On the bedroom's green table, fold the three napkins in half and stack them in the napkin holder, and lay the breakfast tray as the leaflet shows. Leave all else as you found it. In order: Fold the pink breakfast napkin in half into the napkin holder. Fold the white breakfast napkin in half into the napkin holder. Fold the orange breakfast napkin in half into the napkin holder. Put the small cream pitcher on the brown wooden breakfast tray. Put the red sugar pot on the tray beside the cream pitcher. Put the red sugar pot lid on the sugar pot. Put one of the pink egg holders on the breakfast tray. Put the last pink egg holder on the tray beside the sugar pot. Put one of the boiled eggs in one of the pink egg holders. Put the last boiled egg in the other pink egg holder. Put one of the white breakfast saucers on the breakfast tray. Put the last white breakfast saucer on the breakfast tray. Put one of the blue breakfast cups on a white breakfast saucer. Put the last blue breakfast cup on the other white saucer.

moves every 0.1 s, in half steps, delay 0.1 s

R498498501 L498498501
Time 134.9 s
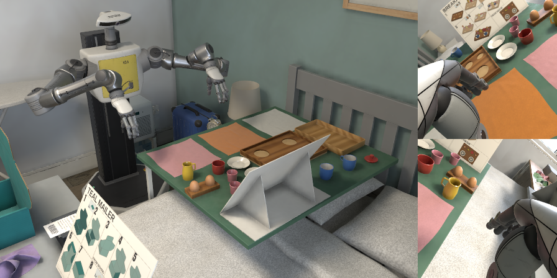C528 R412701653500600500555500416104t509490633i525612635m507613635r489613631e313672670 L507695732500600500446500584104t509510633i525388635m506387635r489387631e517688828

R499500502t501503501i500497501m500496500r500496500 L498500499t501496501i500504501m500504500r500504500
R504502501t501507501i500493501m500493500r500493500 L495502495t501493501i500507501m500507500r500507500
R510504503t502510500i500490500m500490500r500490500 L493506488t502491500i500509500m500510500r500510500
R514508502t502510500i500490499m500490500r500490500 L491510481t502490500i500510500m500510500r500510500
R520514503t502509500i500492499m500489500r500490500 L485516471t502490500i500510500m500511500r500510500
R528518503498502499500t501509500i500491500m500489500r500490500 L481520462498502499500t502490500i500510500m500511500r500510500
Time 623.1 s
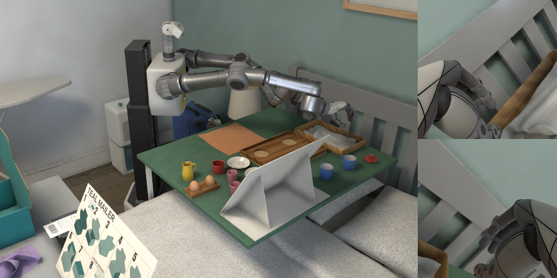C528 R657704674556583506578445530024t515531634i525571636m506571635r489571631e530650682 L637721728537593507409538483024t515469634i525430636m507429635r489429632e546672796

hold
hold
hold
hold
Lt500503501i500496501m500502498
Lt497514502i498483502m499514488r499507497
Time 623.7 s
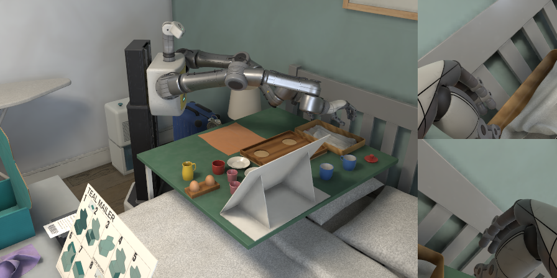C528 R656703673556582508578444529024t515531634i525571636m506571635r489571631e530650681 L638721729537593507409537483024t515469634i525429636m507430635r489429632e546672796

Lt495528501i495469501m499520470r499522478
Lt495534498i494467498m500519457r500528456
Lt496527497i494476496m501509465r502517448
Li496489497m501502478
Lr501500488
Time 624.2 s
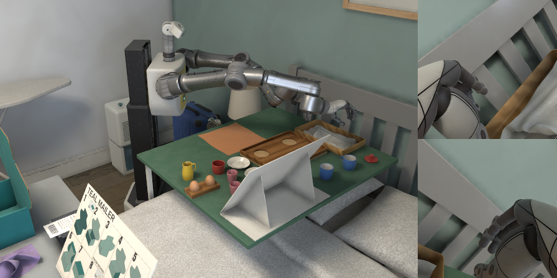C528 R656703673556582508578444529024t515531634i525571636m506571635r489571631e530650681 L638721729537593507409538483070t509508634i518390635m506453588r489458579e546672796

Lm500500495r500499496
Lt501497501i500501500
L497498503498500501500t501494501i500504501
L496500501t502491501i500507501
L494502498495500503500t502490500i500509501
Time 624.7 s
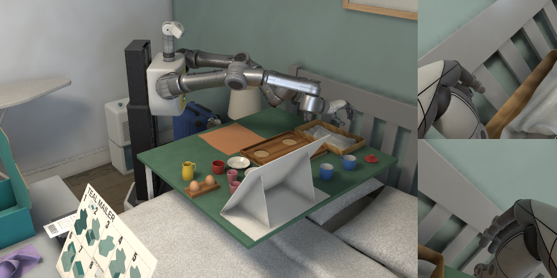C528 R656703673556582508578444529024t515531634i525571636m506571635r489571631e530650681 L638721728536593506409537483065t510504634i517392635m506453580r489456571e546672796

L493504496491500504500t502491499i500510500
L495506495488500505500t502491500i500510500
L494508490485500509500t502491500i500510500
L492510490485500509500t502490500i500510500
L492510490483500508500t502489500i500510500
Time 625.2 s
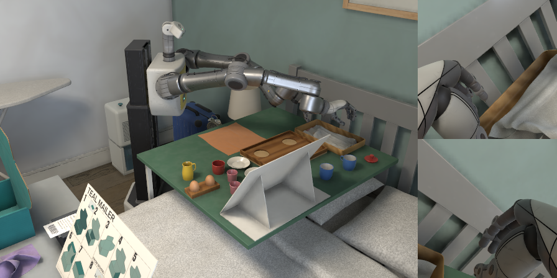C528 R656703673556582508578444529024t515531634i525571636m506571635r489571631e530650681 L636724725530595496407529479041t512488634i517409636m506453580r489456571e546673797

L492512490483500508500t502490500i500511500
L492512490483500510500t502491500i500511500
L492510490483500510500t501493500i499511500
L494510492483500508500t501493500i500511500
L492512490483500508500t501493501i500506500
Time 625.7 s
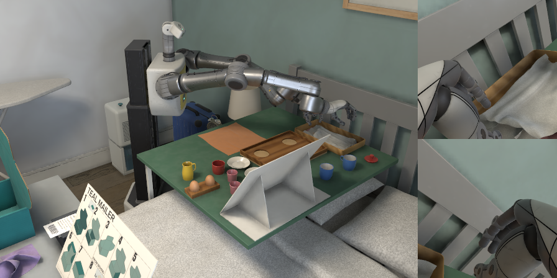C528 R656703673556582508578444529024t515531634i525571636m506571635r489571631e530650681 L635728721522596481405518475019t514475634i516426636m506453580r489456571e547676798

L492512490485500509500t500501500i500503499
L492510490485500509500t500494499i501509498m500500499r500500499
L492510490483500508500t501498500i500501500m500499500r500501500
L492510492486500507500t500497500i500501500r500501500
L493508494488500507500t501490498i501507498m500500498r500500498
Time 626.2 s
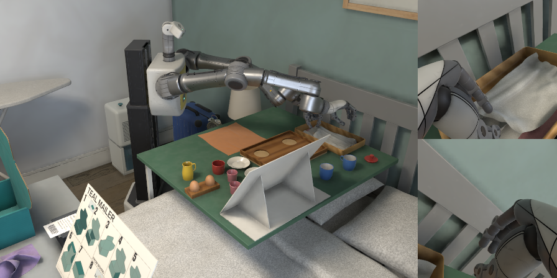C528 R656703673556582508578444529024t515531634i525571636m506571635r489571631e530650681 L634731717515594469404507474011t515470634i517432635m507453580r489457571e548679799

L495504497t500499500i499499500m500500501r500499500
L494502498495500503500m500500501
hold
hold
hold
hold
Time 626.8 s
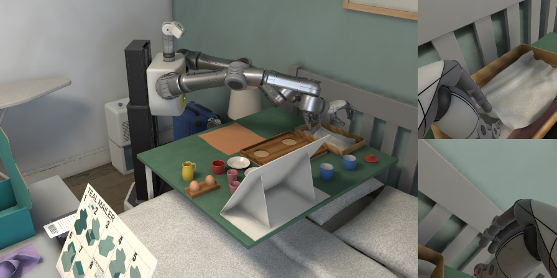C528 R656703673556582508578444529024t515531634i525571636m506571635r489571631e530650681 L633733715513593465404503473010t515468634i516431635m507453580r489456571e548680799

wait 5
L497504505496496499500t500499500
L496510507492494498500t501494499i501505499m500500499r500500499
L497512510490492499500t500499500i500500501m500501500r500501500
L498512508490492499500t500495499i500504499m500501499e501510502
L497512505t500502501i500498501m500500501r500500501
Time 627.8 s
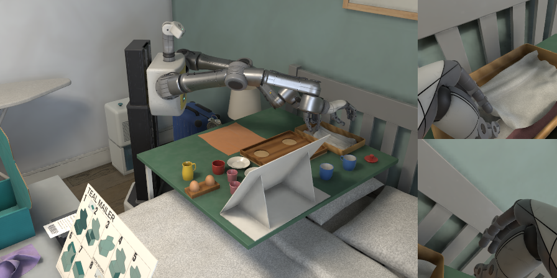C528 R656703673556582508578444529024t515531634i525571636m506571635r489571631e530650681 L634735716515590460405502468006t516465634i517433635m507453580r489457571e549682802

L495510503i500499500
L497510503
L497510503t500501500
L497510503
L497508503m500500499
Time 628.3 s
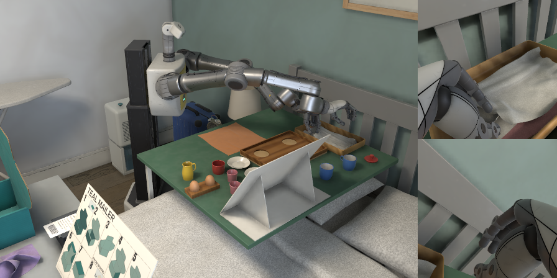C528 R656703673556582508578444529024t515531634i525571636m506571635r489571631e530650681 L634739716516590459405502467008t516467634i517432635m507453581r489456572e549684802

L497504503
hold
L495498503
Lt501498500i500501500
hold
Lt501491498i501508498m500500499r500500498
Lt501484495i502515495m500500496r500500497
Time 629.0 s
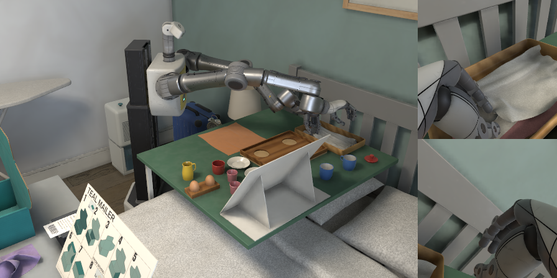C528 R656703673556582508578444529024t515531634i525571636m506571635r489571631e530650681 L634740716516590459405502467006t516465634i517433635m507453580r489456572e549684802

Lt502481493i503518493r500500497
Lt501487495i502512495m500500497r500500497
Lt500489496m500500497r500500497
Lt500489496i502511496m500500497r500500497
Lt500489496m500500497r500500497
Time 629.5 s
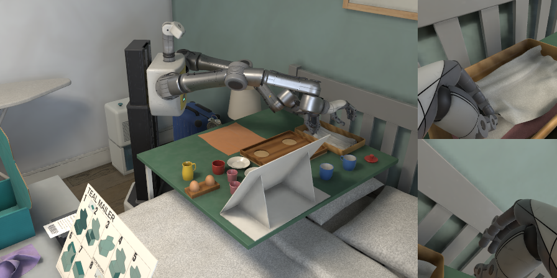C528 R656703673556582508578444529024t515531634i525571636m506571635r489571631e530650681 L633739716516590459405502468000t518455632i518442633m507452575r489456567e549684802

Lt500489496i502512496m500500497r500499497
Lt501488496m500500497r500499497
Lt501488496i502513495m500500497r500499497
Lt501487495m500500497
Lt501487495m500499497r500499498
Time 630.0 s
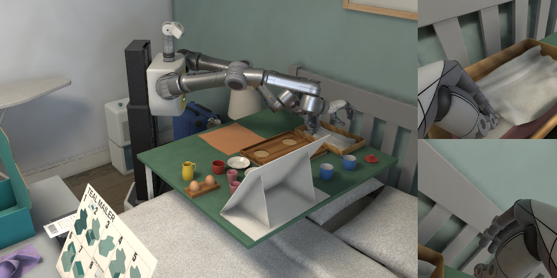C528 R656703673556582508578444529024t515531634i525571636m506571635r489571631e530650681 L633740716516590459405502467000t518455632i518443633m507452570r489455562e549684802

Lt501487495i502513495
Lt501487495r500498499
Lt501487495
Lt501486495i502513494
Lt501486494
Lt501486494
Lt501486494
Lt501486495
Lt501486495
Lt501486495
Lt501486495i503515494
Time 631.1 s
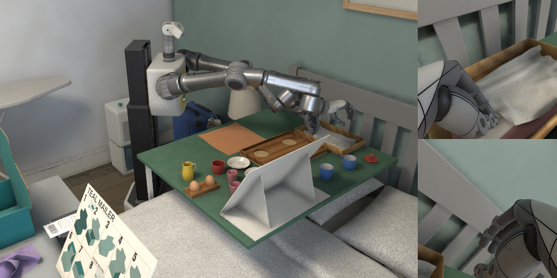C528 R656703673556582508578444529024t515531634i525571636m506571635r489571631e530650681 L634740716516590459405502467000t518454633i519442634m507451568r489453560e549684802

Lt501487495
Lt501486495
Lt501486494i502516493
Lt501486494
Lt501486494
Lt501486494
Lt501486494
Lt501486494
Lt501486494
L493496504t501485494
L490494506502498499500t501485494
L488492505t501486494
L486492507505498497500t501486494
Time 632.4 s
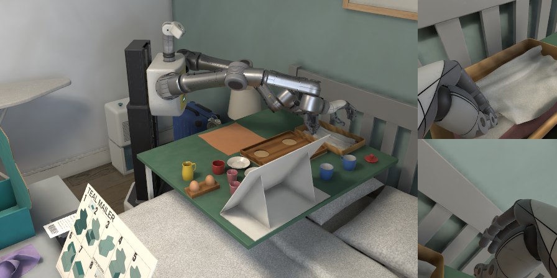C528 R656703673556582508578444529024t515531634i525571636m506571635r489571631e530650681 L632739716517590460406503467000t518454633i518443634m507451568r489453560e549683803

L483492508505498497500t501485494
L483492508505498497500t501485494
L483494508507498498500t501485494
L481496508506498500500t501485494
L481496508506498500500t501485494
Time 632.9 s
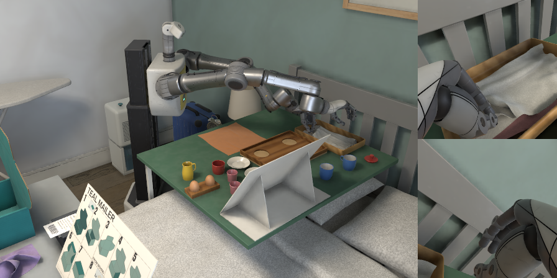C528 R656703673556582508578444529024t515531634i525571636m506571635r489571631e530650681 L629738718519592466407507465000t518454633i518443634m507451568r489453560e550681804

L483496508506498500500t501485494
L483496508504500499500t501485494
L486496507504500499500t501485494
L488496505504500499500t501485494
L491498504t501485494
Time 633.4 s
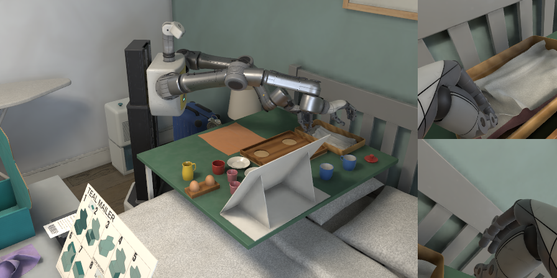C528 R656703673556582508578444529024t515531634i525571636m506571635r489571631e530650681 L625738719521593470407509465000t518454633i518443634m507451568r489453560e550679805

L495498505t501485494
Lt501485494
Lt501485494
Lt501485494
Lt501485494
Lt501485494
Lt501485494
L498498501t501485494
Lt501485494
Lt501485494
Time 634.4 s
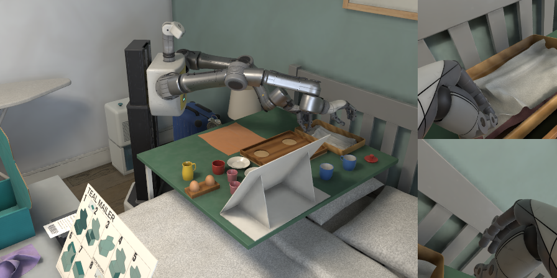C528 R656703673556582508578444529024t515531634i525571636m506571635r489571631e530650681 L625738719520593470407509465000t518454633i518443634m507451568r489453560e551679806

Lt501485494
Lt501485494
Lt501485494
L497498503502498499500t501485494
Lt501485494
L493498502504500501500t501485494
L492498506506500502500t501485494
L488498507508500500500t501485494e495494488
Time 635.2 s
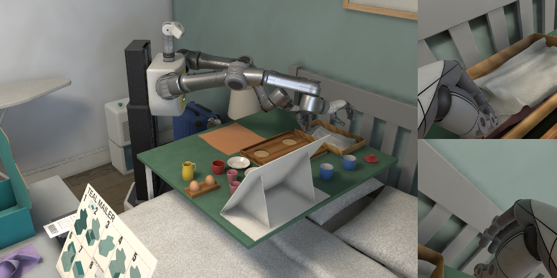C528 R656703673556582508578444529024t515531634i525571636m506571635r489571631e530650681 L624738720520594473407510464000t518454633i518443634m507451568r489453560e550679804

L485498509508500500500t501485494
L483498508510498501500t501485494
L483500508512498501500t501485494
L486500507510500501500t501485494
L488500507508500500500t501485494
